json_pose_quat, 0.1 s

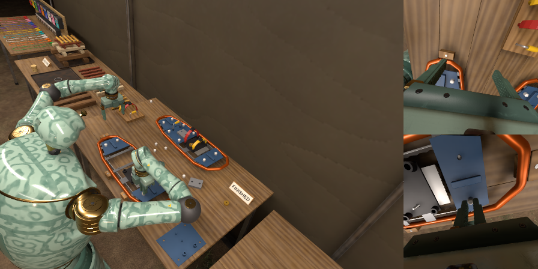R 382 -154 886, 0 -1 -100, -13 -99 1, 12. L 572 339 952, 0 0 -100, 99 -13 0, 102. Base. Camera -77 -744 1829, 64 45 -62, 65 -75 12
{"right": {"position": [0.382, -0.154, 0.886], "rotation": [0.003, 0.998, -0.063, 0.000], "gripper": 0.012}, "left": {"position": [0.572, 0.339, 0.952], "rotation": [0.002, -0.752, -0.659, 0.000], "gripper": 0.102}, "base": [0.000, 0.000, 0.000]}

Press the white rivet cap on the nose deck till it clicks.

{"right": {"position": [0.383, -0.154, 0.886], "gripper": 0.000}}
